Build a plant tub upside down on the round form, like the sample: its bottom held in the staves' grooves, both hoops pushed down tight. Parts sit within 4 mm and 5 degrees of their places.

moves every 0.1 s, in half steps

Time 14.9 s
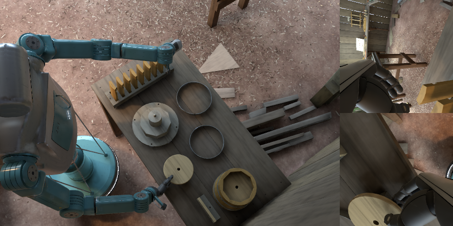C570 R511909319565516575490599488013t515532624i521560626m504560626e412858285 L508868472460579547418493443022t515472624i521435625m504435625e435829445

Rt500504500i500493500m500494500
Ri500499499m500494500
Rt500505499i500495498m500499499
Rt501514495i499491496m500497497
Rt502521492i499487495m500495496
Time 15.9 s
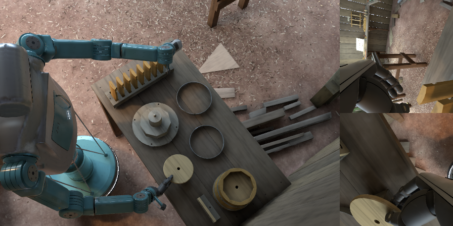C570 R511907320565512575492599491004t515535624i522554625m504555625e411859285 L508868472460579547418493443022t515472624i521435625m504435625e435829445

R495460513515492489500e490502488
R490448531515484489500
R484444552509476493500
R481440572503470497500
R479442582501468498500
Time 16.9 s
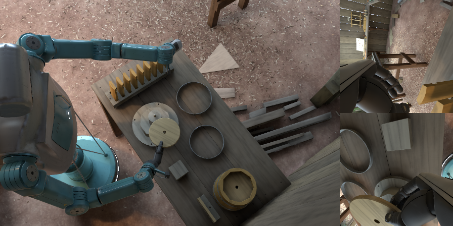C570 R499880355525500597500600500005t515535624i522554625m504555625e416857289 L508868472460579547418493443022t515472624i521435625m504435625e435830445

R467488592500474500500e530488518
R470498585502476501500e537480504
R479508560502482501500e530484505
R489510539500490500500t503522491e521488508
R495506519500494500500
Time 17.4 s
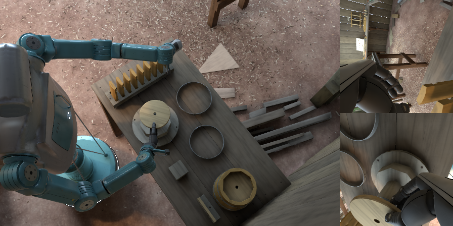C570 R492880375506500600499600500005t515535624i522554625m504555625e424854293 L508868472460579547418493443022t515472624i521435625m504435625e435830445

hold
hold
hold
hold
R503508499501502503500
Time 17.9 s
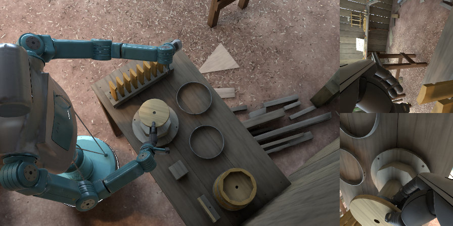C570 R492880376505500600500600500004t515535624i522554625m504555625e425853293 L508868472460579547418493443022t515472624i521435625m504435625e435830445

R503516497502502505500
R503522499502500505500
R501524498502500505500
R501524498
R500522500
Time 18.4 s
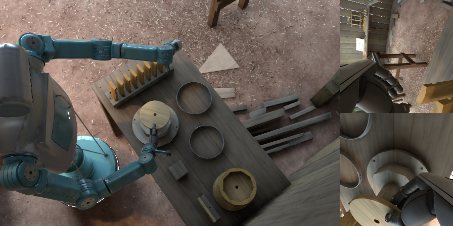C570 R492886375506499600495600501004t515535624i522554625m504555625e425853295 L508868472460579547418493443022t515472624i521435625m504435625e435830445

R500518500t504522492
R500512500
R500506500
hold
hold
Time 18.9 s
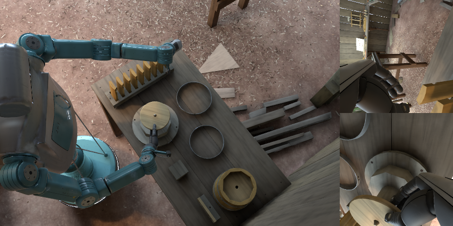C570 R492888375506499600495600502005t516535624i522554625m504555625e425854296 L508868472460579547418493443022t515472624i521435625m504435625e435830445

Rt503517494i498489496m500495498 L500506500
Rt501506499i499496499m500498500 L500512500
Rt500499500i500501500m500501500 L497522501
Rt500499500m500501500 L497530501
R501500498t500499499i501502499m500502499 L497534501
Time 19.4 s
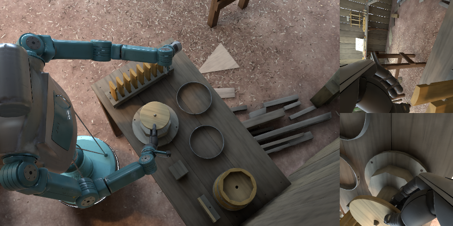C570 R492888375506499600495600501008t515532625i522555626m504556625e425854296 L508872472460579547418493443022t515472624i521435625m504435625e435831445

R500500494t500499500i500503500m500503500 L497536501500498500500
R500500483t500496499i500508500m500506500 L497536501
R498500471t500491499i499513500m500511500 L497532501
R497498456498500499500t500493500 L499528502
R499496442496502500500t500496500i499506500m500506500 L500522500
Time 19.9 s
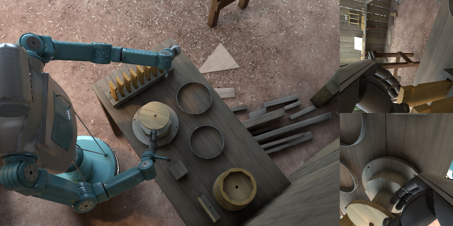C570 R492888367506500600496600500028t515525624i522568625m504568625e423854291 L507882473460579547418493443022t515472624i521435625m504435625e435832442

R501488425491510501500 L500514500
R502478415487516501500 L500510500
R506464412482522502500
R513454411478526500500
R516450412478526502500
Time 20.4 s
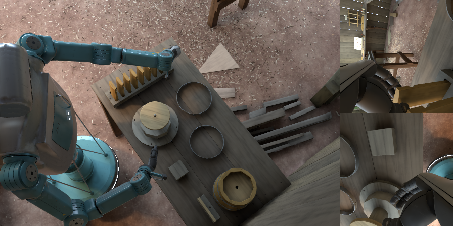C570 R494880344525516596493599485029t515524624i521569625m504569625e417853275 L507884472460579547418493443022t515472624i521435625m504435625e435832442

R518448413477526504500
R516448412476526506500e504468446
R516450412478526507500e507464449
R514452418480526507500
R511456425482522508500
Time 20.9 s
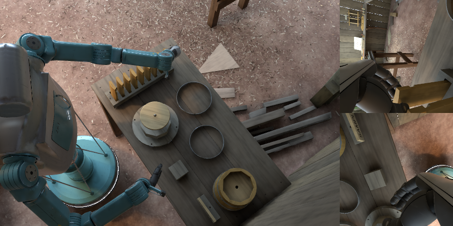C570 R499867320545536581481593469029t515524624i521569625m504569625e418844261 L507884472460579547418493443022t515472624i521435625m504435625e435832442

R509466443485516505500
R507478464490510503500
R505490482497506503500
R502498494499502502500
hold
hold
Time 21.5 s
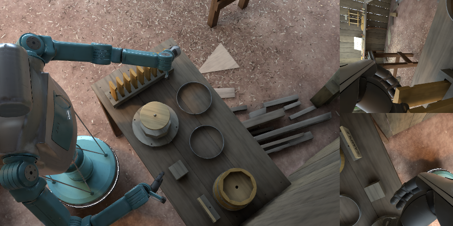C570 R500864313549542576476591465029t515524624i521569625m504569625e419840258 L507884472460579547418493443022t515472624i521435625m504435625e435832442

Lt500497500i500502500m500502500
Lt500495500i500504500m500504500
Lt500495500i500504500m500504500
Lt500495500i500505500m500505500
Lt500496500i500505500m500505500
Lt500499500i500501500m499500500
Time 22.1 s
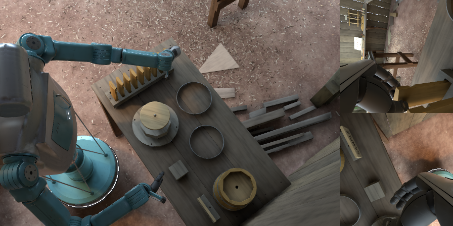C570 R500864313549542576477591465029t515524624i521569625m504569625e419840258 L507884472460579547418493443013t515468625i521440626m504440626e435832442

Lt500493498i500503499m500501499
Lt501487495i500506497m500502498
L500500500t501484494i499509496m501505498
L500494500
L500486500i499510497m500506498
